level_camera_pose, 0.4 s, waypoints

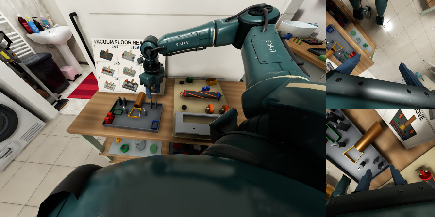R -46 352 412, -1 100 1, 59 0 81, 51. L -357 138 82, 0 100 0, -82 0 -57, 110. Base. Head -34 49. Camera 1300, 0 75 66, 100 0 0
R488588353499600501559500581051 L411534271500600500418500443110 B500500500 E500500

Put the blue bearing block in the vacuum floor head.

R522588367499600501581500559055
